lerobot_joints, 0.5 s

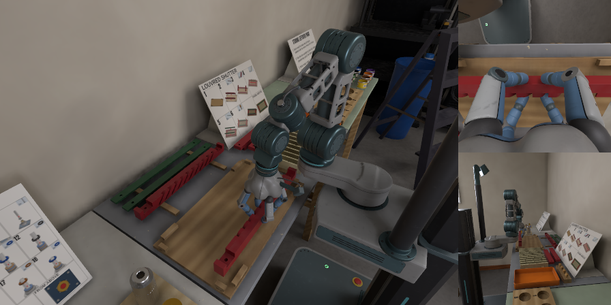R joints -5 -69 -5 137 1 48 30, 299 253 76, 1 0 -100, 73 69 0, 41, tips 0 -29 156, 30 0 156, 0 30 156, -30 0 156. Torso joints 585. Base. Camera 84 774 696, 43 -68 -59, -84 -54 1
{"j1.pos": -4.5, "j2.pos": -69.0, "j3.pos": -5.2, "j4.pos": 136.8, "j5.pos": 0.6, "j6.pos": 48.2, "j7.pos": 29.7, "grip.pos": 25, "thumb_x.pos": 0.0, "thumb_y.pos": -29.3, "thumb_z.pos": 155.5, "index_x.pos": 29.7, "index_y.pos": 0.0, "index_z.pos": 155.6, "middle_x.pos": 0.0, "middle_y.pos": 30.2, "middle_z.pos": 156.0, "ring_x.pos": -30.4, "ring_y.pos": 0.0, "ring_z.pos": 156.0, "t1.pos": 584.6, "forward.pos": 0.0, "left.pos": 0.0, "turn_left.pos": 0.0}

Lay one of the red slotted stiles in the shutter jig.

{"j1.pos": -5.8, "j2.pos": -70.1, "j3.pos": -4.1, "j4.pos": 139.0, "j5.pos": 0.0, "j6.pos": 45.2, "j7.pos": 32.4, "grip.pos": 16, "thumb_x.pos": 0.0, "thumb_y.pos": -8.7, "thumb_z.pos": 145.9, "index_x.pos": -2.3, "index_y.pos": -1.0, "index_z.pos": 138.6, "middle_x.pos": 0.0, "middle_y.pos": -2.8, "middle_z.pos": 138.0, "ring_x.pos": 2.6, "ring_y.pos": -1.0, "ring_z.pos": 138.0, "t1.pos": 584.7, "forward.pos": 0.1, "left.pos": 0.0, "turn_left.pos": 0.0}
